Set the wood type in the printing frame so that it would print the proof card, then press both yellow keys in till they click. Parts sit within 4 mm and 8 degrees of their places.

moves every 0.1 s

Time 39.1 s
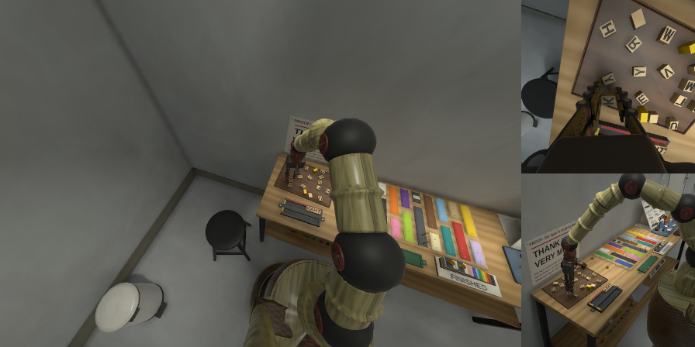C557 R548719383499600502600501508025e551570312

R518498443499452499500
R518498443499452499500
R518499444499453499500
R517499449499457499500
R514499456499463499500
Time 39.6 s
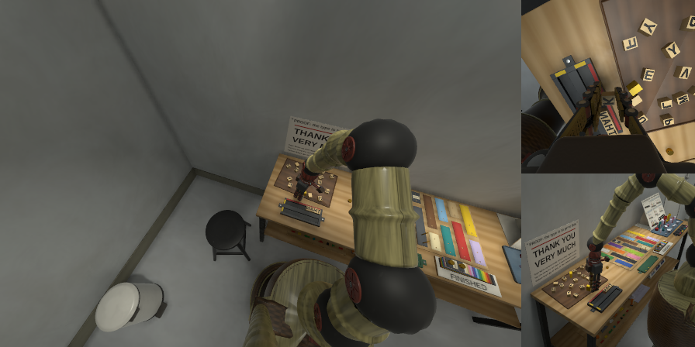C557 R557719356499600501564499577025e556560299

R510504469499474500500
R506510481499484500500
R503508491499492500500
hold
R501498499
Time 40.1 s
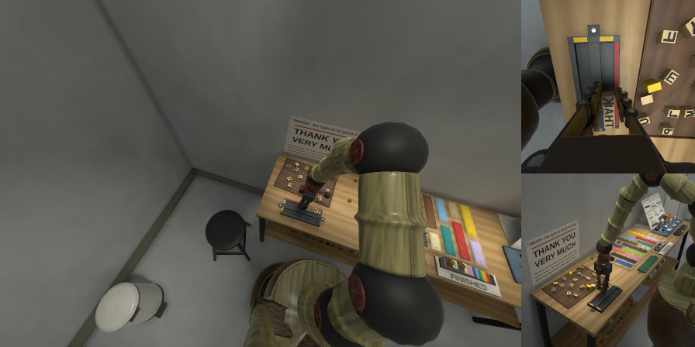C557 R560722345499600500533500595025e558559297

hold
R501499498
R500505499500500499500
R500512499
R500513499500501499500
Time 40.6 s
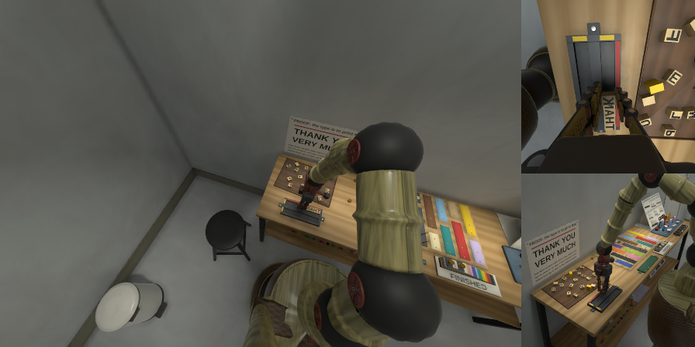C557 R560725345500600500533500595025e558561299

R501509499
R502506498
R504504498
R503503498
R502501498
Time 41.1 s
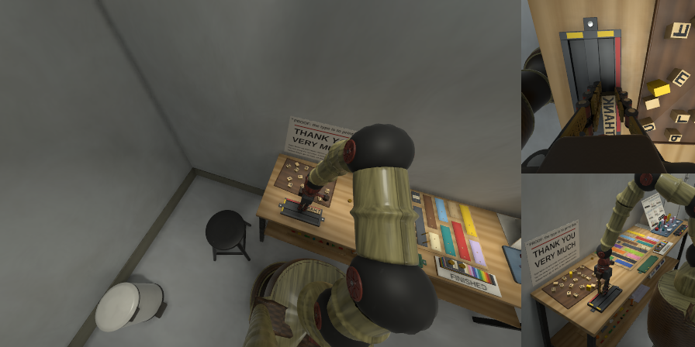C557 R561729344500600500533500594025e558564302

hold
hold
R501499498500500500510
R501499499500500500508
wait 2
Re502498509
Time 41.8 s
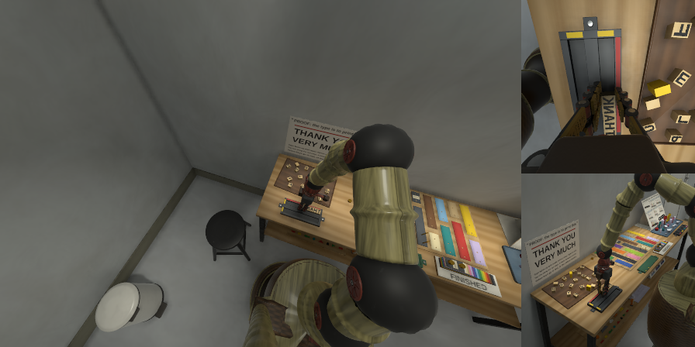C557 R561730344500600500533500594027e558564302

hold
R501497498
R501487499
R501478500500499500500
R503479504500498500500
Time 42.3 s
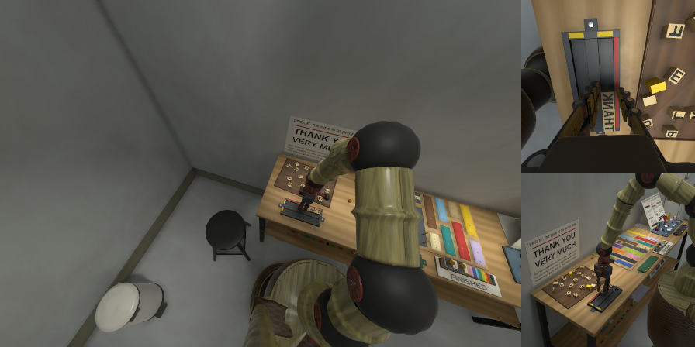C557 R562725344500600500533500594033e558561299

R507486509500495500500
R513492519500491500500
R518496528500488500500
R519498531500486500500
R518498529500487500500
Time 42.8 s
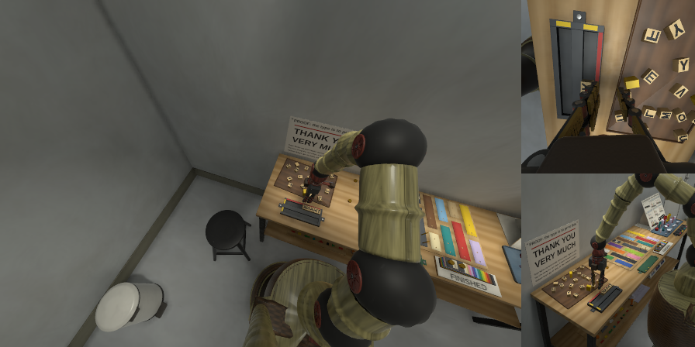C557 R567721354500600500518500598033e562562303

R514497521500490500500
R508498511500494500500
R503498504
hold
hold
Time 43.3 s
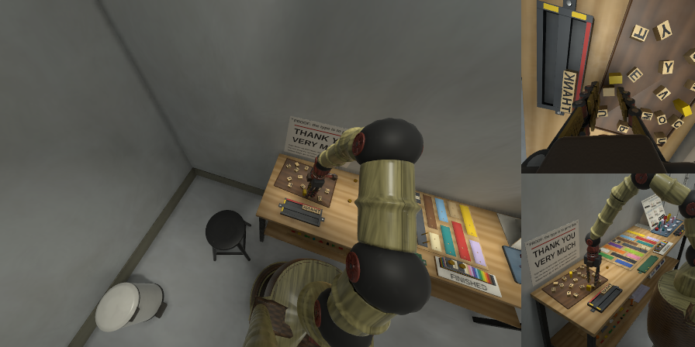C557 R572721362500600499506501600033e564564305

hold
R501509500
R501518500501499500500
R501520499
R501514499501500500483
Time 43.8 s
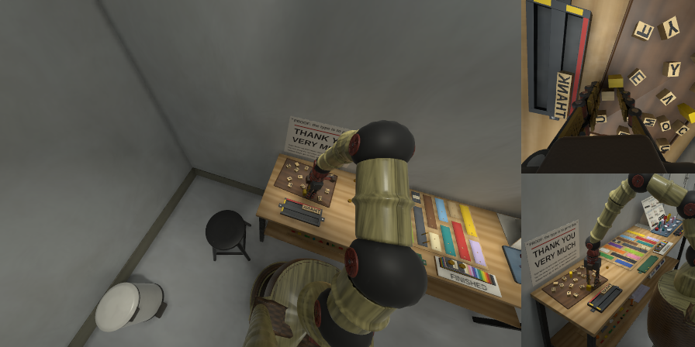C557 R572727363500600500505500600033e564569309

R500508498
R500503499
hold
hold
hold
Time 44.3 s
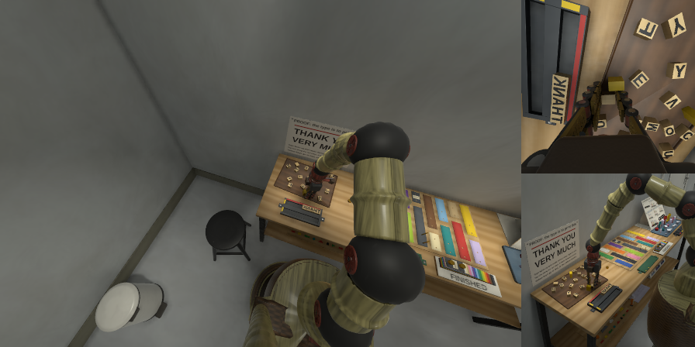C557 R572730363500600500505500600025e565571310

hold
hold
R501489498
R501480498
R501476499
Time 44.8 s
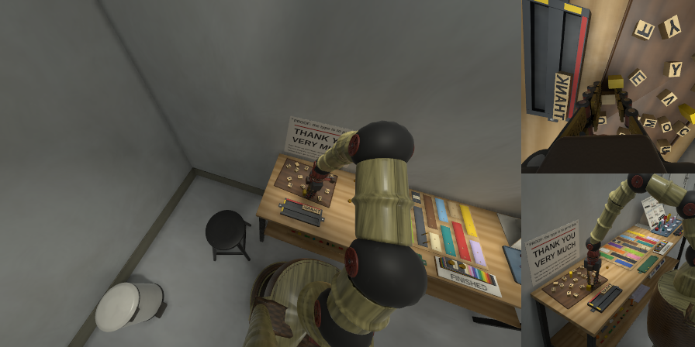C557 R572728362500600501505499600025e564568307

R499478497
R496482495499502500500
R491488490499505500500
R482494481500509500500
R475496473500512500500
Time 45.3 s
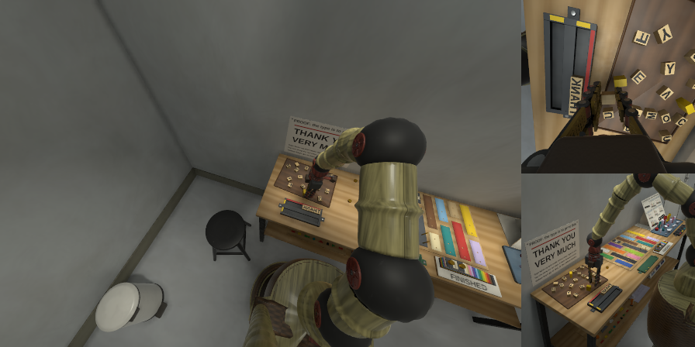C557 R568719358500600500513500599025e561561302

R473496470500514500500
R474499471500513501500
R481505479500510501500
R489510487499506501500
R496507495
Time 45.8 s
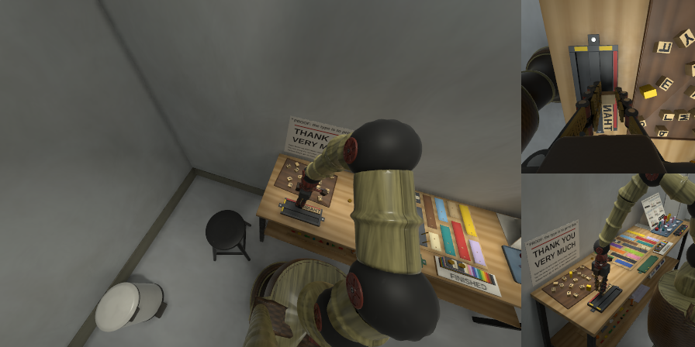C557 R556721347501600500532500595025e555559299

R500502498
hold
hold
hold
hold
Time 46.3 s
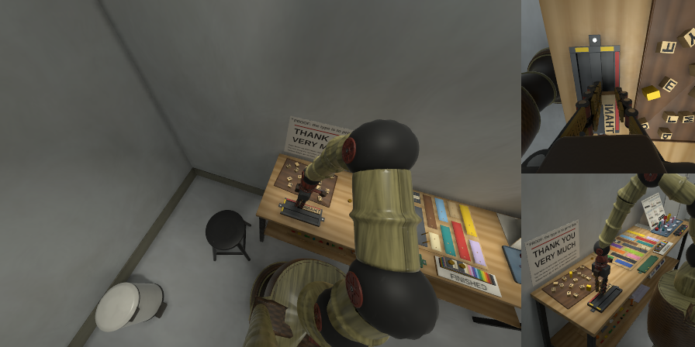C557 R556722346500600500533500595025e555559299

R500506500500501500500
R500512500
R500512499
R501508499
R502507497
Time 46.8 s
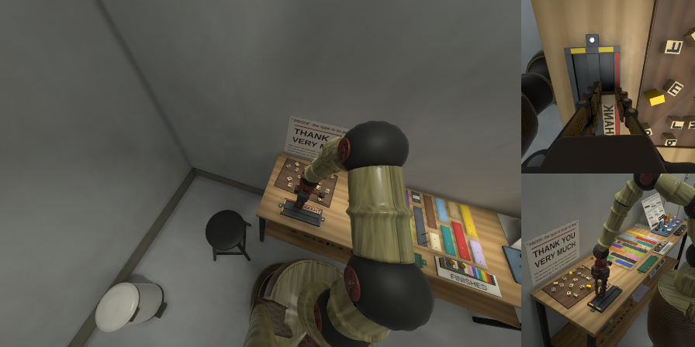C557 R556727346500600499533501594025e555563302

R503505497
R503503498
hold
R502499499
hold
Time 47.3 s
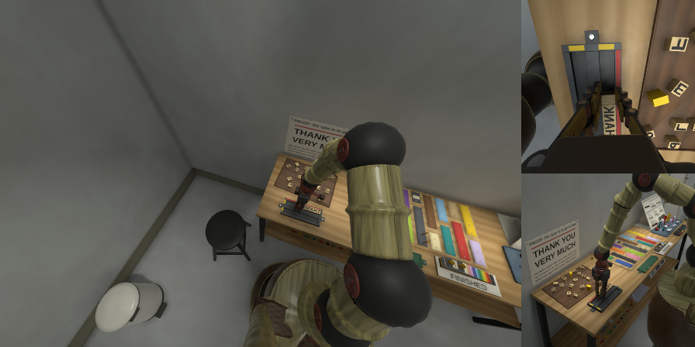C557 R557729346500600500533500594025e556565303

hold
R501499499500500500510
R501499499500500500508
hold
hold
hold
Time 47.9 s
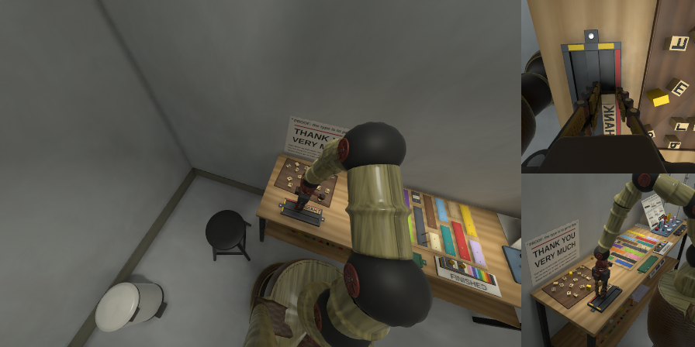C557 R557730346500600499533501594032e556565303

hold
R500496499
R500487498
R500479500500501500500
R502479507500506500500
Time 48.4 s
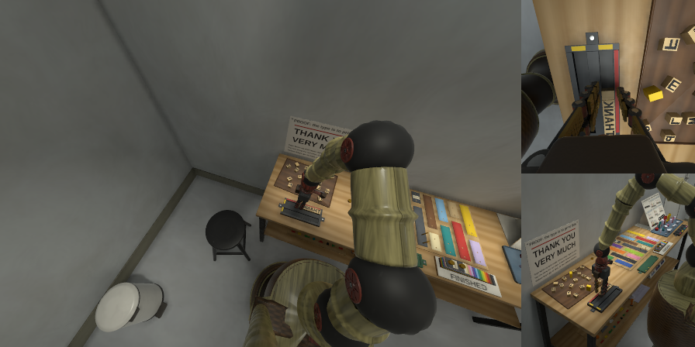C557 R557725346500600500534500594033e555561300

R504486517500514500500
R507492534500527500500
R509496548500538500500
R511498558500546500500
R512498562501550500500
